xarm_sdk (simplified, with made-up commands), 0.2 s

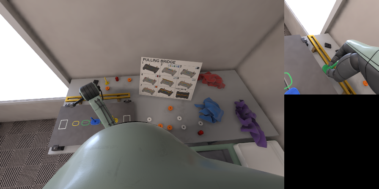R 535 247 152, -2 7 -100, 93 38 1, 0, tips 19 43 148, 22 69 150, 8 54 76, -13 51 68. Base. Head -10 58. Camera 98 -12 822, 53 -10 -84, -18 -98 0
arm.set_servo_cartesian([535.0, 246.9, 151.6, 179.6, -3.9, 112.1])
arm.set_gripper_position(0)
arm.move_thumb(19.0, 42.8, 147.7)
arm.move_index(21.8, 69.4, 149.6)
arm.move_middle(8.4, 54.0, 76.0)
arm.move_ring(-13.4, 51.3, 67.7)
base.move(0.0, 0.0, 0.0)
head.move(-10.3, 57.5)

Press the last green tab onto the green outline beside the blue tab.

arm.set_servo_cartesian([487.5, 283.1, 149.5, 180.1, -4.2, 110.1])
arm.move_thumb(21.7, 59.4, 142.2)
arm.move_index(24.2, 52.9, 143.6)
arm.move_middle(8.4, 53.1, 76.5)
arm.move_ring(-13.4, 50.5, 68.2)
head.move(-10.2, 57.5)
